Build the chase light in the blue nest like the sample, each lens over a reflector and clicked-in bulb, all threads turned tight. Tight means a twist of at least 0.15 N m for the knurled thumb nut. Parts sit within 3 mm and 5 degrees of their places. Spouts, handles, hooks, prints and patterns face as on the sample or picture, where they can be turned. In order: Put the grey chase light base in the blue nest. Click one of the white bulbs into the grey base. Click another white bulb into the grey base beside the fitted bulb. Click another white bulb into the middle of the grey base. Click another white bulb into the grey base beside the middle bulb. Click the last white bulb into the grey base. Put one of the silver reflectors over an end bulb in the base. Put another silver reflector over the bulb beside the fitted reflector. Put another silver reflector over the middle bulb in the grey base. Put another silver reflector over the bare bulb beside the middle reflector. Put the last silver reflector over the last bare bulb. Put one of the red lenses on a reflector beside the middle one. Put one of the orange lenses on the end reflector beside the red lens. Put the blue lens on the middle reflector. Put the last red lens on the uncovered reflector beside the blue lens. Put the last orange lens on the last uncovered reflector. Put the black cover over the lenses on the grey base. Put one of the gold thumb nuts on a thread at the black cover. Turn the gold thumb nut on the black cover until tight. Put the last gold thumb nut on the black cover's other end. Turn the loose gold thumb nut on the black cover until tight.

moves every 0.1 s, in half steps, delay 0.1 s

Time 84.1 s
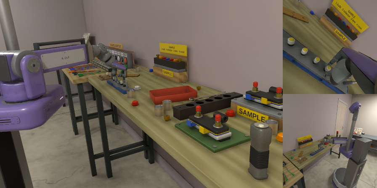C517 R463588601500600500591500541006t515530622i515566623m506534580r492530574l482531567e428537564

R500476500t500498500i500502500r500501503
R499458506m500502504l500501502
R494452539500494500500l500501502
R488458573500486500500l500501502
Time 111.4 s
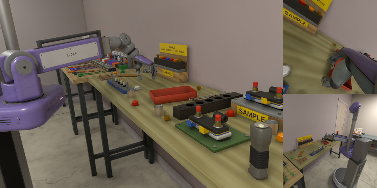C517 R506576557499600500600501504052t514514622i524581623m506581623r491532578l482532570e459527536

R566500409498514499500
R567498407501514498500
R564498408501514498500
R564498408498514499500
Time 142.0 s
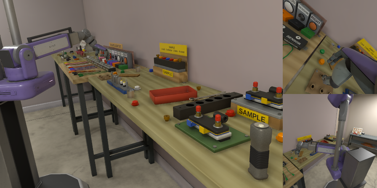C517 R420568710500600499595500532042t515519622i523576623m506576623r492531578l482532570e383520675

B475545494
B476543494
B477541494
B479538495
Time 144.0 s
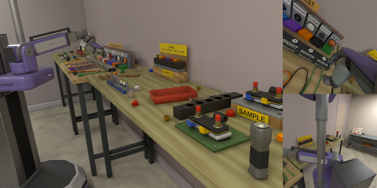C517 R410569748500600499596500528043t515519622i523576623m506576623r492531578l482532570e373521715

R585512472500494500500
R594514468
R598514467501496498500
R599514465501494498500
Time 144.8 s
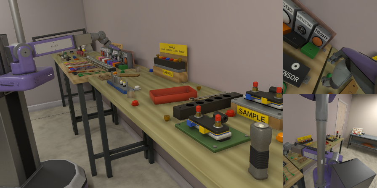C517 R449575736499600500593500536052t515514622i523581623m506581623r492531578l482532570e408526705

R599514465501496498500
R601514466501494498500
R598512467500494500500
R592514470500496500500
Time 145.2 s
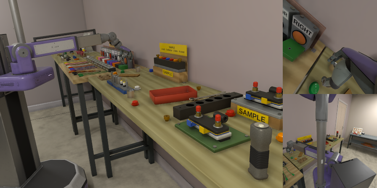C517 R470578729500600500592500539052t515514622i523581623m506581623r492531578l482532570e428529699

R580516473501498498500
R560516479
R537514486
R515508492
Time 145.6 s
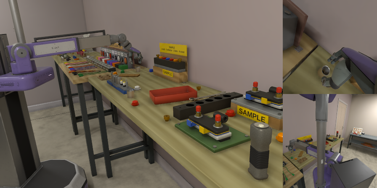C517 R486582724499600500591500541052t515514622i523581623m506581623r492531578l482532570e441532696

hold
hold
R498496499
hold
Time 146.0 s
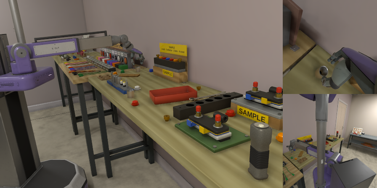C517 R487583724500600500591500541052t515514622i523581623m506581623r492531578l482532570e441532696

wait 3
R499508498
R499518498
R499526498
R498528499
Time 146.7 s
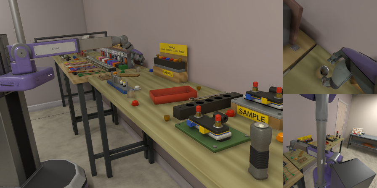C517 R487585724500600500591500541052t515514622i523581623m506581623r492531578l482532570e441535696

R498524499
R496520499t500502500i500502500m500497500
R497514497t500505500i500498500m500494500
R499510498t500508500i500495500m500490500
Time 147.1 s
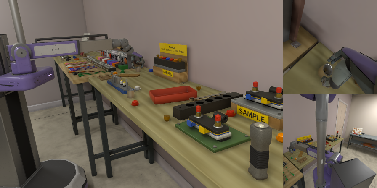C517 R487591724500600500591500541051t515515622i523582623m506580623r492531578l482532570e441540696

Rt500510500i500492500m500494500
Ri500493500m500494500
Rt500506500i500493500m500495500
Rt500498500i500496500m500497499
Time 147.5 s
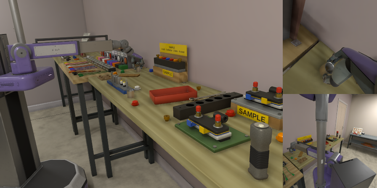C517 R487592724500600500591500541036t515523622i523574623m506573624r492531578l482532570e441540696

Rt501507498i500493499m500493498r500500498l501500499
Rt502517494i499490498m499490496r500499496l501499496
R499496498t502525492i499489498m499488496l502499496
R498480493t502520494i499492499m500490497r500499496l502499496
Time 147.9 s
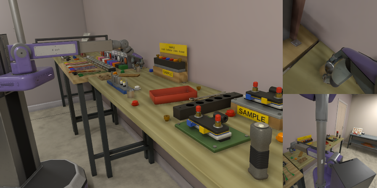C517 R487592724500600500591500541033t515523622i524570623m506570623r492531576l482532568e441540696

R495464482t501517495i499491498r500499496l502500496
R489460451r500499496l501499496
R483466420r500499496l501499496
R480472401r500499496l500499496
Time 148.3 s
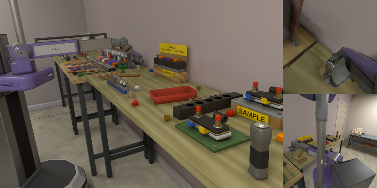C517 R486586717500600500591500541032t515523622i524570623m507570623r492530572l484531563e439534688

R478480392
R478484392t501519495m499489497r500499496l500500498
R478484392t501518495m499490497r500499496l500501498
R480484395t502519495m499489497r500499496
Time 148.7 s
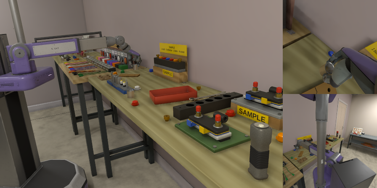C517 R482582695500600500591500541032t515523622i524570623m506570623r492529568l483530559e434532668

R478484392t502518495m500490497r500500496l500501498
R478484392t502519495
R478484392
R478484392t502522493i499490498m499488496r500501498
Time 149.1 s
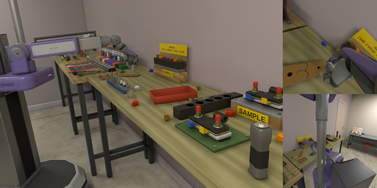C517 R478579673500600500591499541032t515523622i524570623m507570623r492528565l483531557e428529649

R478484392t501519495i499491499m499490497
R480484395
R480484393t501518495m500490497
R480484395
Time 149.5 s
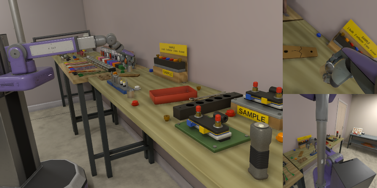C517 R473576648500600500591499541032t515523622i524570623m506570623r492529564l483531556e424527631

R478484394
R478484392t502520494i499490498m500489496
R478484392t502519494i499491498
R480486395t502521494i499490498m500488496
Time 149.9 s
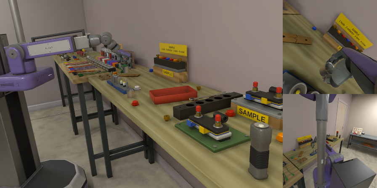C517 R469573629500600500591500541032t515523622i524569623m506570623r492529564l483531556e420524613

R480488395t502524492i498489497m499487495
R481496399t502525491i498488497
R482506410t502522493i498490498m499489496
R486518438t502519495i499491499m500490497
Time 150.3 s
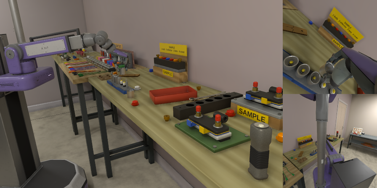C517 R465572608500600500591499541032t515523622i524569623m506570623r492529564l483531556e416524596

R493524467
R497518489
Rt501517495i499491498m500490497
Ri499492498
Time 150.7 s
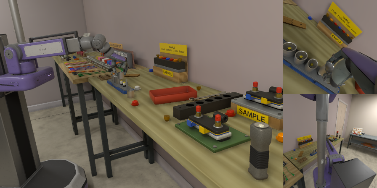C517 R464576601500600500591500541032t515523622i524570623m506570623r492529564l483531556e416527593

Rt501516495m500491497
Rt501517495
Rm499490497
hold
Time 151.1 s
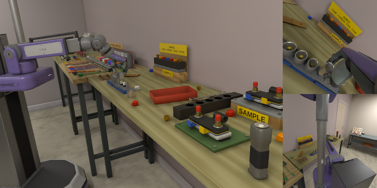C517 R464576601500600500591500541032t515523622i524570623m507570623r492529564l483531556e416527593

hold
R498502499
R498508501
R498518501
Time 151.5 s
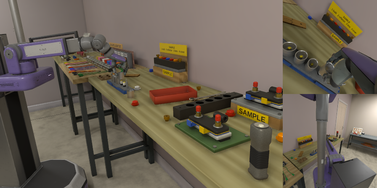C517 R464576601500600500591500541032t515523622i524570623m506570623r492529564l483531556e416528593

R498524499
R498526499
R498526499
R498524499498498499500
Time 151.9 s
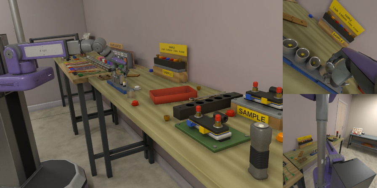C517 R464582602500600500591500541032t515523622i524570623m506570623r492529564l483531556e416532593

R498518499
R498514499500500500500
R498508499
R499504498
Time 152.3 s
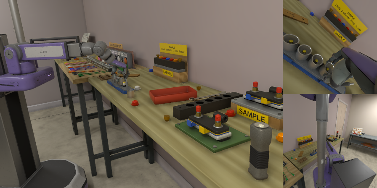C517 R464586602500600500591500541032t515523622i524570623m506570623r492529564l483531556e416535593

hold
hold
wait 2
R498498499t501509498i499496499m500495498
R498496499t499500500i500499500m500499500r500499500
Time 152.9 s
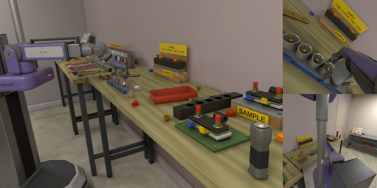C517 R464586602500600500591500541033t515523622i524570623m506570623r492529564l483531556e416535593

Rt500499500i500501500m500501500r500500501
Rr500500499
Rt501500500i500501500m500501500r500500499
Rt500499500i500501500m500501500r500500499
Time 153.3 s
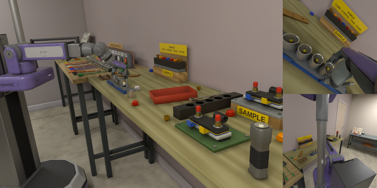C517 R464586602500600499591500541036t515520622i524571623m506572623r493529564l483531556e416535593

Rt500496500i500504500m500504500
R499490498t500498500i500502500m500503500
R499470498t500495500i500506500m500507500r500500503l500499504
R505456483t500495500i500507500m500507499r499501506l499500505
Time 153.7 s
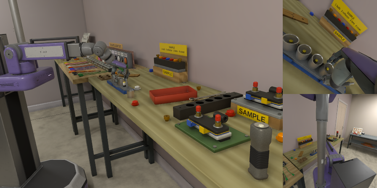C517 R464583601500600499591500541043t515518622i524574623m506576624r493529565l483531557e416533593

R516458449t500496500l500501510
R528470414r499503507l500500507
R533490397m500501500r499502507l501500506
R535504391r500500505l500500505
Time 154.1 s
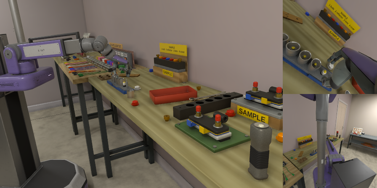C517 R469577586500600500591500541052t515514622i524581623m506581623r492531574l482531566e422528580

R535508391r500500504
R535510391500500500500
R533512397l500501502
R529514412
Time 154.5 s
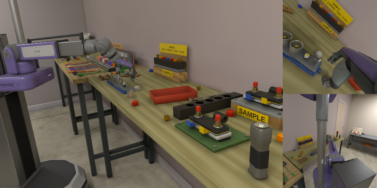C517 R477580564500600500591500541052t515514622i524581623m506582623r492531578l482531569e430530560

R519514439
R510512463l500501501
hold
R499500496
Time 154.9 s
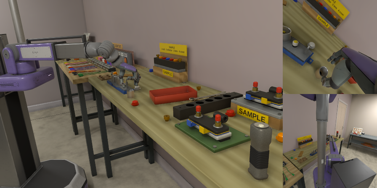C517 R480582555500600500591500541052t515514622i524581623m506582623r492531578l482532570e434532552

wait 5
R498498501
hold
R498498501
hold
hold
R498508501
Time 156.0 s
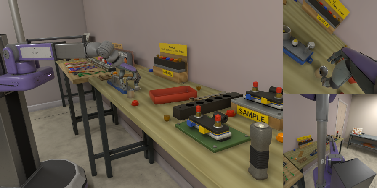C517 R480582555500600500591500541052t515514622i524581623m506582623r492531578l482532570e434532552

R498518501
R498526501
R498530501
R498526499
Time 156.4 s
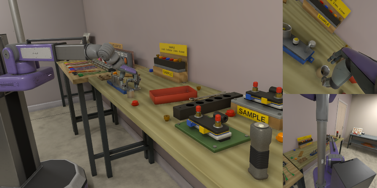C517 R479587556500600500591500541052t515514622i524581623m506582623r492531578l482532570e434537553

R498520499t500501500i500498500m500498500
R498516499t500505500i500494500m500495500
R498512501t500508500i500491500m500492500
R498506499t500511500i500489500m500490500
